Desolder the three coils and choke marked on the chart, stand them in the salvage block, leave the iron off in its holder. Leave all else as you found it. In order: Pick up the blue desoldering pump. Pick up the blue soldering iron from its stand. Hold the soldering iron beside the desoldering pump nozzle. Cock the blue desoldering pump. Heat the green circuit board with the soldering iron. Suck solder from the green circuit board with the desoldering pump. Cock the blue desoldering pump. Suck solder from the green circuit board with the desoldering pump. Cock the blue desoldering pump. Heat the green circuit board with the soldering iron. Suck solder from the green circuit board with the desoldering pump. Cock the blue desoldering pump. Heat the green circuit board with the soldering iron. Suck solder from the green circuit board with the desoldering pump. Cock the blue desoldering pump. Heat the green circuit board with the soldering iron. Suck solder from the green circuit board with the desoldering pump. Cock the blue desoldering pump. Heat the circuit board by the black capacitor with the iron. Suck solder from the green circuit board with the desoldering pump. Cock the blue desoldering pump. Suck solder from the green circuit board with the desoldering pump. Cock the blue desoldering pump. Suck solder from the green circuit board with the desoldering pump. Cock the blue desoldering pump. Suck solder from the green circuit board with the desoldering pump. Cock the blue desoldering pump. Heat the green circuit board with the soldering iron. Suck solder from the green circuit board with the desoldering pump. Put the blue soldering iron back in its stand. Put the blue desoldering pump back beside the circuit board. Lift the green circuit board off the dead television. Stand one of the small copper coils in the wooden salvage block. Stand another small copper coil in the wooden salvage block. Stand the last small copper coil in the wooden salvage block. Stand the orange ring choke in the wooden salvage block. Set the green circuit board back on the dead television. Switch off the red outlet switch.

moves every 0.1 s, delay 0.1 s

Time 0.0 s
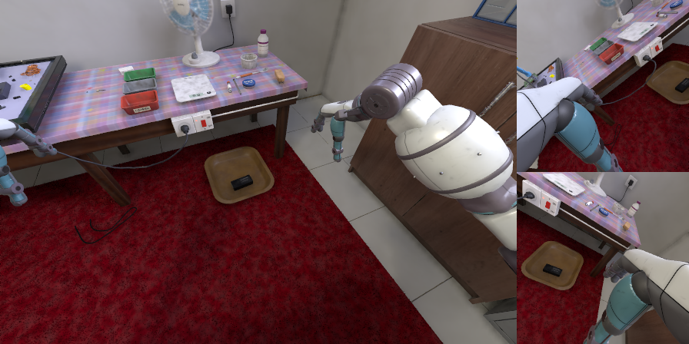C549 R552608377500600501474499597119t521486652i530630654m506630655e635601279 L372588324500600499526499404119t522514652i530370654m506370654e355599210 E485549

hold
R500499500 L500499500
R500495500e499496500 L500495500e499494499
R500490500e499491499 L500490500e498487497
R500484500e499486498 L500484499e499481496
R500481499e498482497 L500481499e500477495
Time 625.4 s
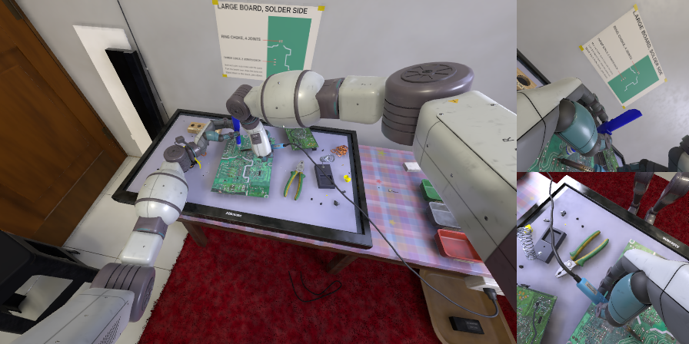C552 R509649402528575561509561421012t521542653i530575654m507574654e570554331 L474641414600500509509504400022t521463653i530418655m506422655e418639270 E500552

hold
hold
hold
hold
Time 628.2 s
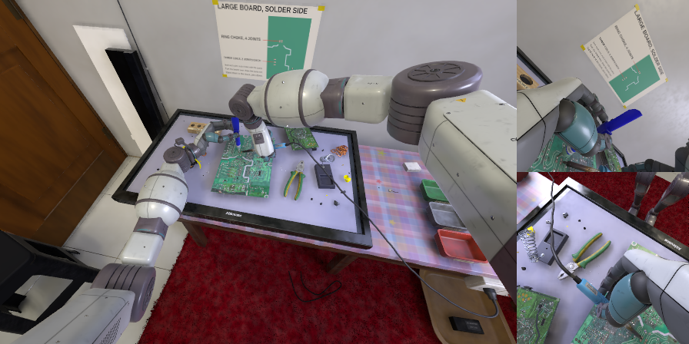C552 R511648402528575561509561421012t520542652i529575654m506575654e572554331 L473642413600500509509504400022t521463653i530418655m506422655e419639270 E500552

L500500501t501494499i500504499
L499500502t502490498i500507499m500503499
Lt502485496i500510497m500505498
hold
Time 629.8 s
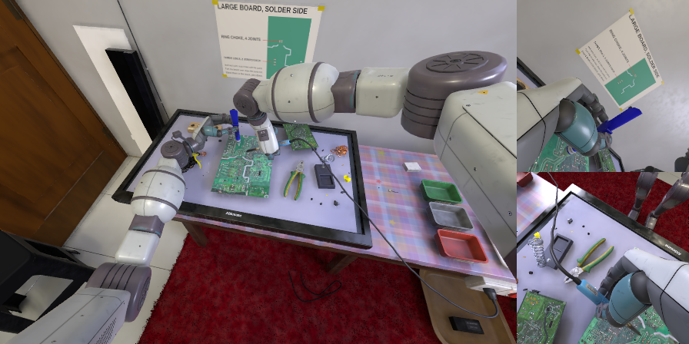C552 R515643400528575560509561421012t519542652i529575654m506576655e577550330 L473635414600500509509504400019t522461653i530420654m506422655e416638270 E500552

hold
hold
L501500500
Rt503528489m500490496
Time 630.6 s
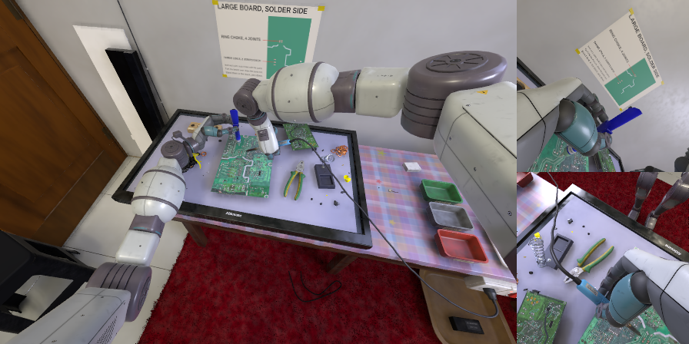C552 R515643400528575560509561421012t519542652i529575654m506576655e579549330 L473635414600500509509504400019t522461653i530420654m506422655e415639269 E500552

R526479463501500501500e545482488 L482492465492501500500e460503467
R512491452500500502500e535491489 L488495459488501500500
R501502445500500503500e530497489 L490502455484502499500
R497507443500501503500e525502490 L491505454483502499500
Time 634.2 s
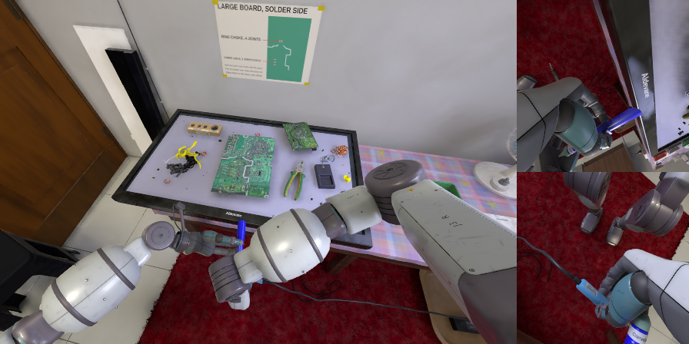C552 R488699291510576565489565425012t519542652i528575654m506575655e577598313 L480677310600500495500400497019t522461653i530420654m506422655e363624217 E500552

hold
hold
hold
hold
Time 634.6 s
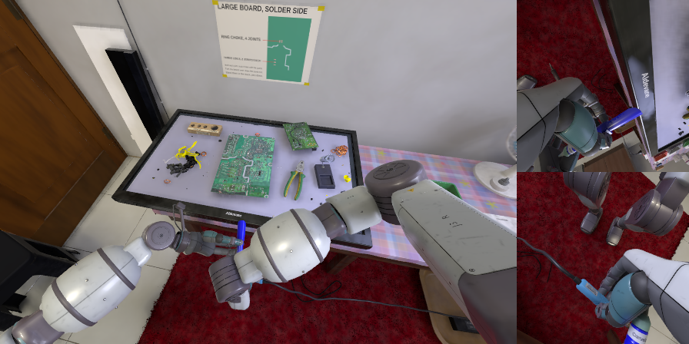C552 R488699291510576565489565425012t519542652i528575654m506575655e577598313 L480677310600500495500400497019t522461653i530420654m506422655e363624217 E500552

R501500508 L500501502499500501500i500507498m500507497
R501500516 L500502504
R501500520 L500501506499500501500
R500500517 L500500506498500501500
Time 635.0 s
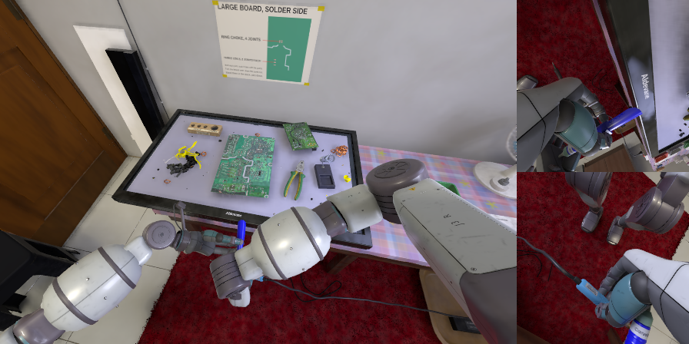C552 R488699295510576565489565425012t519542652i528575654m506575655e577597314 L480678311600501495501400497019t522461653i530420654m506422654e364625219 E500552

R500499515 L500499507
R500500513 L500500508
R501500514 L500500510
R501501517 L500499513
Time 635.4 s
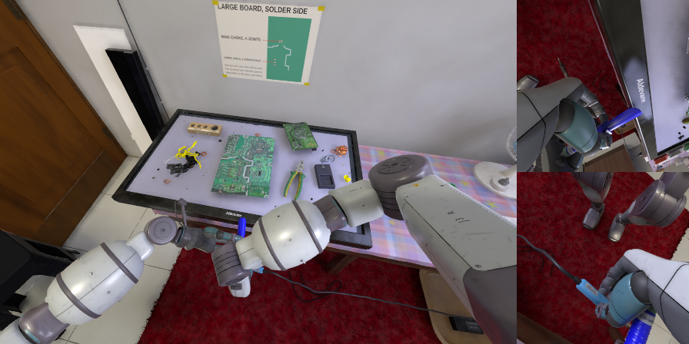C552 R488699300509575565489566426012t519542652i528575654m506575655e578595315 L480678314600502495502400499019t522461653i530420654m506422654e365625222 E500552

R501500520 L500498515
R502501521 L500498516
R502501522 L500499516
R502502522 L500499515
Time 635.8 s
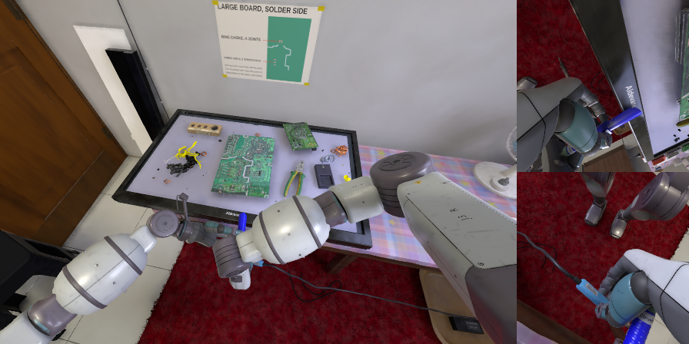C552 R488699306509574566489567426012t519542652i528575654m506575655e578593316 L480678319600502495502400499019t521460653i530419654m506421654e367627226 E500552

R501501520 L500499512
R502501518e502492504 L500499509
R502501515t505529488i501482493m500489495
R502502512
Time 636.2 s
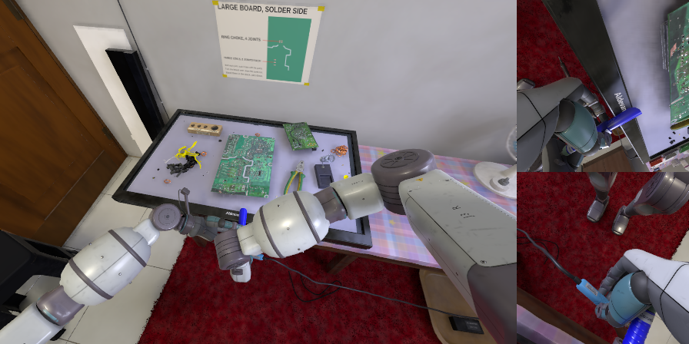C552 R488698311509573568489568428012t519542652i528575654m506575655e578591317 L480678323600502495502400499019t521459653i530419654m506421654e368628228 E500552

L500499501
hold
hold
L499500500500499499500t500494498i500505499m500504498
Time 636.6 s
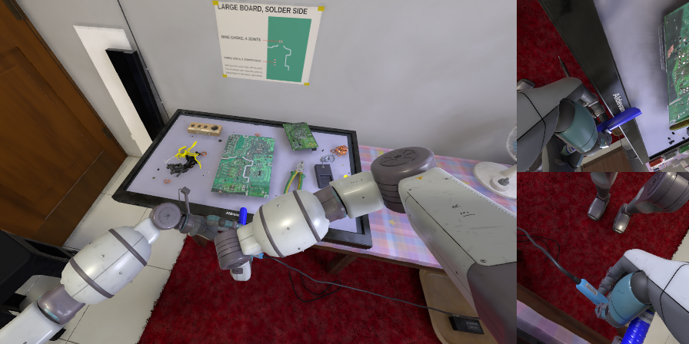C552 R488698312509572569490569428012t520542652i530575654m505575654e578592317 L480677324600502495502400499019t521459653i530418654m506421655e368628228 E500552

L499501500t500501500i500501500m500501500
L500502499499498499500i500499500m500499500
L500503499498498499500
Lt500501500m500499500
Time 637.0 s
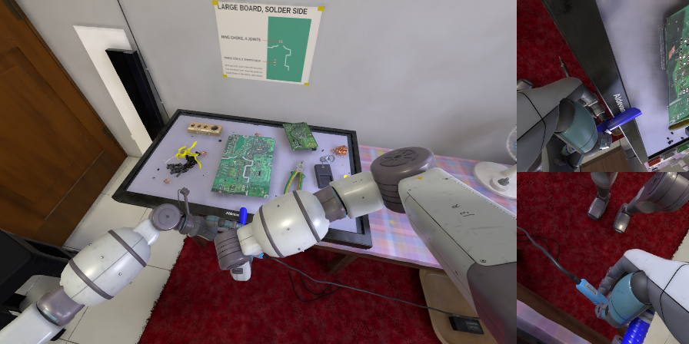C552 R488698312509572569490569429012t520542652i530575654m505575654e578592317 L480678323600501497501400499023t521461653i530415655m506419655e368628227 E500552

Li500500499m500499500
Lt500502500i500498500m500497500
Li500498500
L500501500i500499500
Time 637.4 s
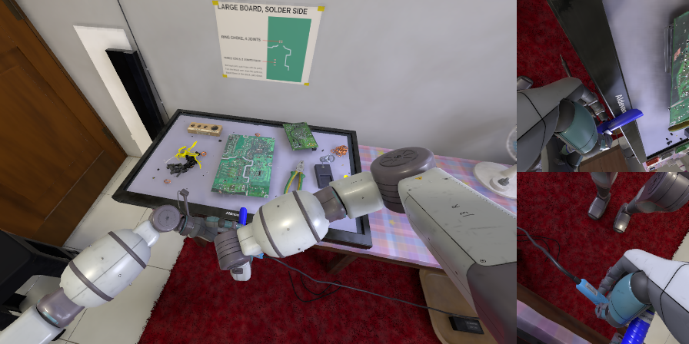C552 R488698312509572569490569429012t520542652i530575654m505575654e578592317 L480678323600500497500400500027t521463653i530414654m506417655e368628227 E500552

Lt500502500i500501500
Lt500503500
L500501501t500503500
Li500501500
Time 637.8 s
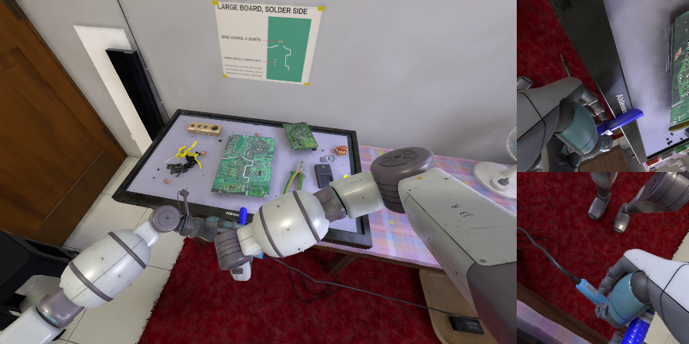C552 R488698312509572569490569429012t520542652i530575654m505575654e578592317 L480678323600500497500400500030t521466653i530415654m506416655e368628227 E500552

Lt500501500i500502500
L500501501t500501500
hold
hold
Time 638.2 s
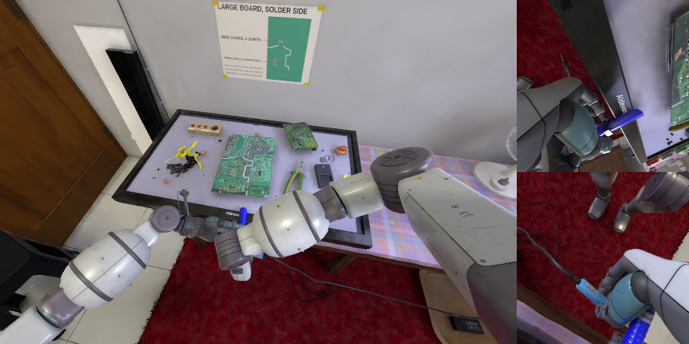C552 R488698312509572569490569429012t520542652i530575654m505575654e578592317 L480678323600500497500400500031t521467653i530416654m506416655e368628227 E500552

L499501501t500497500i500503500m500504500
Lt500496500i500504500m500505500
Lt500496500i500499500m500505500
L500501501t500496500m500506500
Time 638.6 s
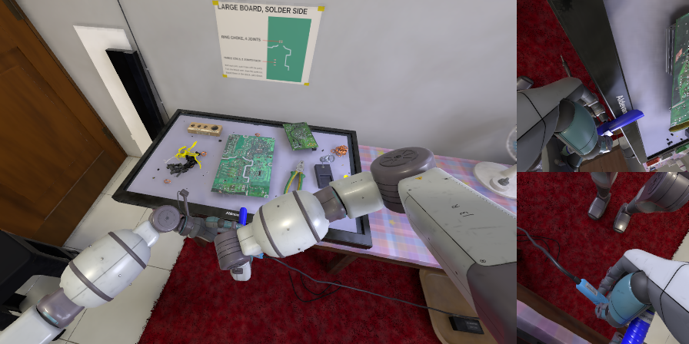C552 R488698312509572569490569429012t520542652i530575654m505575654e578592317 L480678323600500497500400500026t521465653i530417655m506420655e368628227 E500552

Lt500501500m500505500
Lt501500500i499501500m500501499
Lt501496499i499503500
R502502504
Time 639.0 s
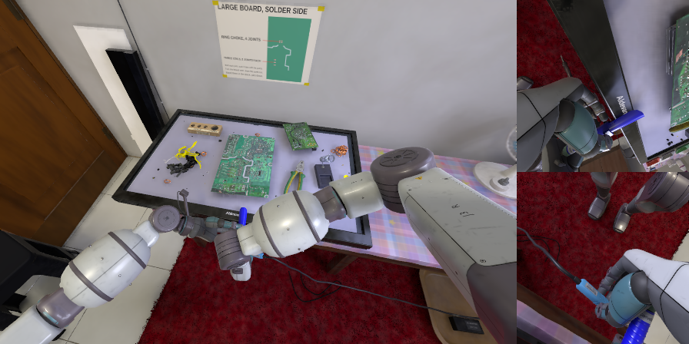C552 R488698312509572569490569429012t520542652i530575654m505575654e578592317 L480678323600500497500400500025t521465653i530417655m506423655e368628227 E500552

R502501495 L500501500m500501499
R502501485 L499501499i500502499
R501501476 Lm500502500
R499500466 L500499499
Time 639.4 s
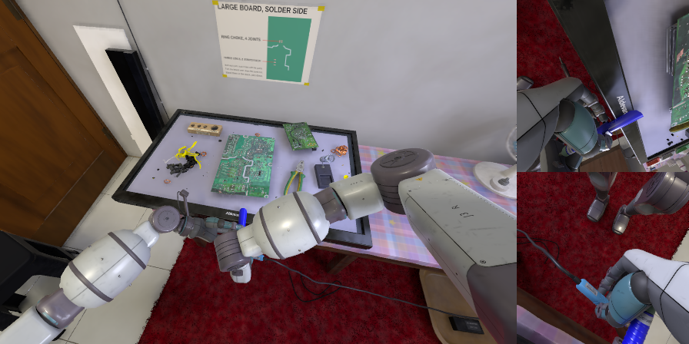C552 R488699309509574567489568427012t520542652i530575654m505575654e578592316 L480679323600500497500400500023t521463653i529418655m506422654e368628226 E500552

R499499460 L500497499
R503494460e499509495 L499490500
R511483464e506501498 L496478501
R519470477500500499500e514488503 L494468502501500500500
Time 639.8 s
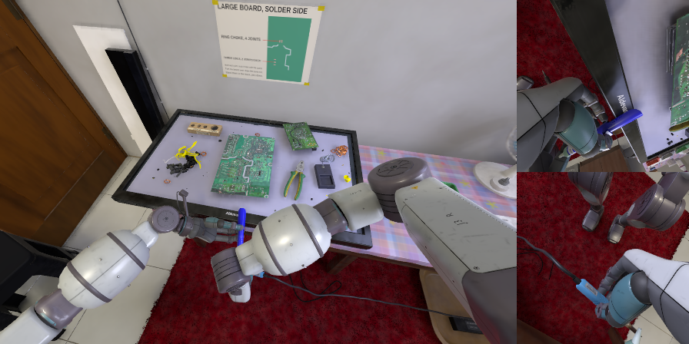C552 R489697292510575565489566425012t520542652i530575654m505575654e579597314 L480676322600500497500400500023t521463653i529418654m506423655e366626226 E500552

R525461493499500497500 L493466504502500500500
R528455506499500496500 L492468508506500500500
R529453512499500496500 L491471513513500500500
R529452513499500496500 L490474516518500500500
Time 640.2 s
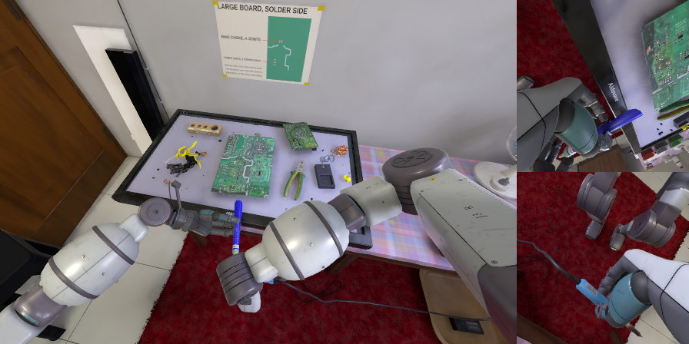C552 R497684289511576564491565425012t520542652i530575654m505575654e585589316 L477664324600501498501400496023t521463653i529418654m506423655e362623227 E500552

R530452514499500495500 L489475518520499500500
R530453514499500495500 L489475518520498500500
R528454516499500495500e523458504 L489475518520498500500
R525458521500500495500 L489476518520498500500
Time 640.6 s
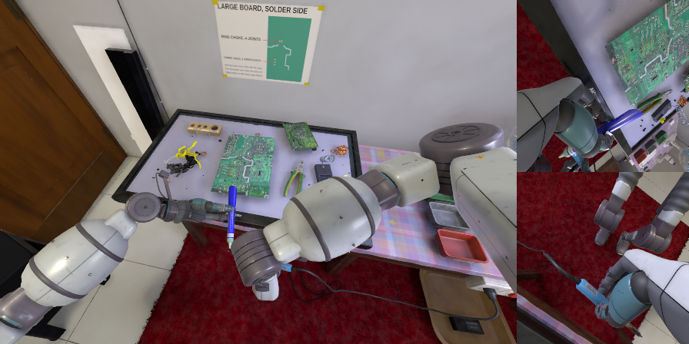C552 R509665294515576563494564424012t520542652i530575654m505575654e597574318 L473654331600502499502404471023t521463653i529418654m506423655e360620224 E500552

R521464528500500495500 L489476519520499500500
R515473538500500496500 L490478521520498500500
R510481547499500496500 L492480524520498500500
R506488554 L495484530519498499500
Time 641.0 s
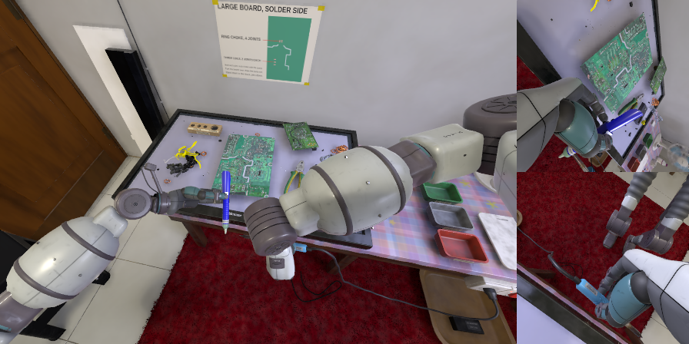C552 R519649306519576562498564423012t520542652i530575654m505575654e607556318 L468643340600503501504418442023t521463653i529418654m506423655e359620222 E500552

R503491556500500497500e500480503 L498487539518499499500
R502493557500500497500e498483504 L501490546518498500500
R502492558e493484505 L503492551518498500500
R502493557500500498500 L504495552518498500500
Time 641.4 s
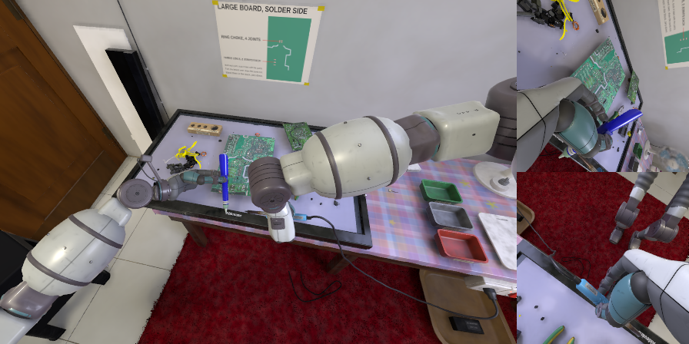C552 R520646329522576561501563422012t520542652i530575654m505575654e607550319 L467639357600503503504436423023t521463653i529418654m506423655e368627230 E500552

R502492557500500498500 L505495552518498500500
R503492557500500497500 L505495552518497501500
R503492558e487491507 L505495552518497501500
R502492557501499498500e485491508 L505495552518498500500
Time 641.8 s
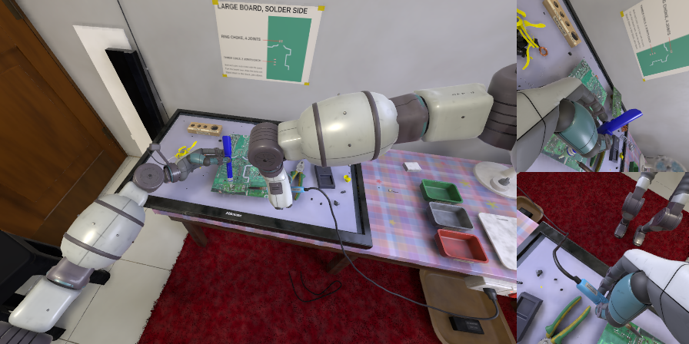C552 R521643349524576560502562421012t520542652i530575654m505575654e604547321 L469637375600502505505455411023t521463653i529418654m506423655e378632240 E500552

R502492557501499498500e484493508 L505496552518498500500t499497499
R503493557500499497500e483496508 L505496552518498500500
R502493557e479496509 L505495553518497501500
R500495554500500498500e475498510 L505498549516498501500
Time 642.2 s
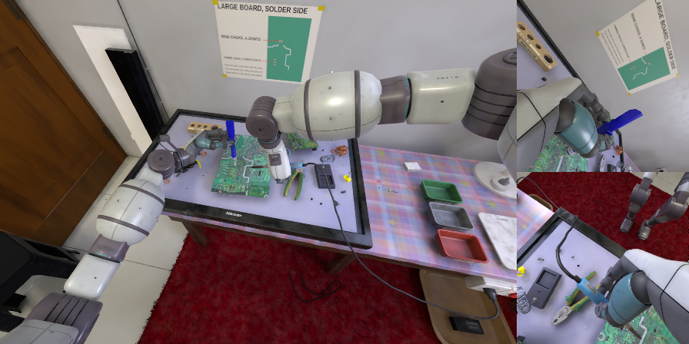C552 R523639375527575560505561421012t520542652i530575654m505575654e596544325 L471634399600501507507482402023t521464653i529418654m506423655e400638259 E500552

R496497550501500498500e473501510 L504501543515498500500
R490504541e471506510 L503508530510498500500
R484510529501499499500 L502516515505498500500
R479515520 L501516504
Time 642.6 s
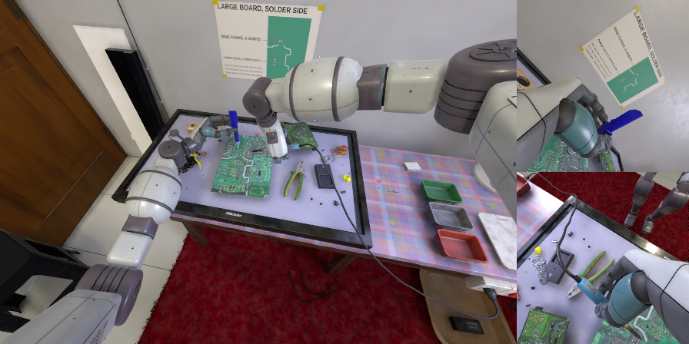C552 R520639394528575560506561421012t521542652i530575654m505575654e584546328 L472636414600500509509500400023t521464653i529418654m506423655e414637270 E500552

R476517516
R480515512 L500501500
R489509506
L500500500
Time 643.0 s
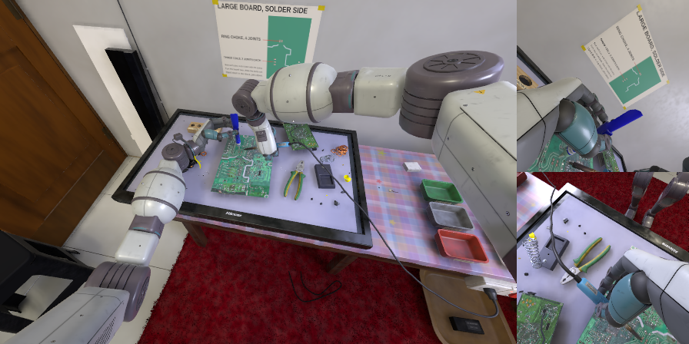C552 R512645400529575560507561421012t521542652i530575654m505575654e574551330 L473639414600500509509500400023t520464653i529418654m506423655e416638270 E500552

hold
R500499499
hold
Lt501497500
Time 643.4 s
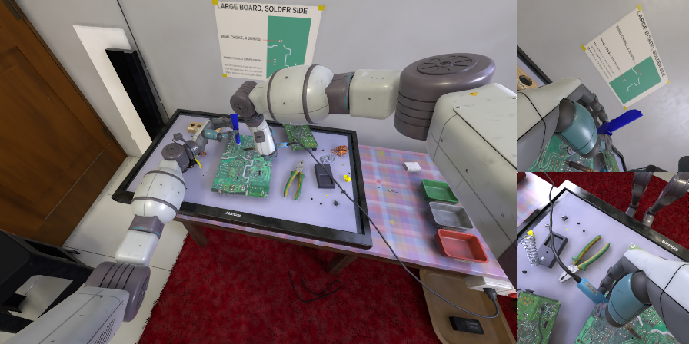C552 R512645400528575560507561421012t521542652i530575654m505575654e574551331 L473639414600500509509500400023t520464653i529418654m506423655e415638270 E500552

Rt503528489i499480493m501490496
L499499500
hold
hold
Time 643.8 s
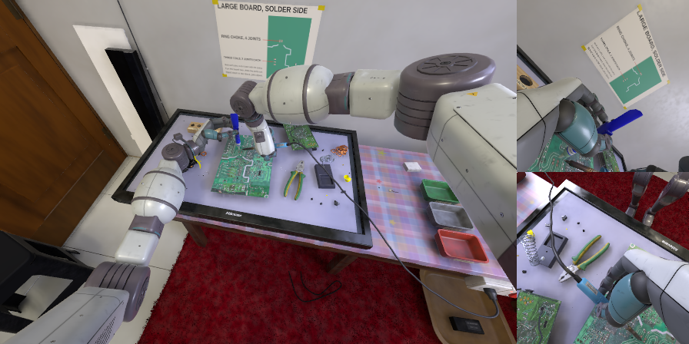C552 R512645400528575560507561421012t520542652i529576654m505575654e574551330 L473639414600500509509500400023t521464653i529418654m506423655e415638270 E500552

hold
R495503504500499499500 L501501499500500501500
R491506507499498498500 L501501499501500502500
R491507506499498498500 L501501500
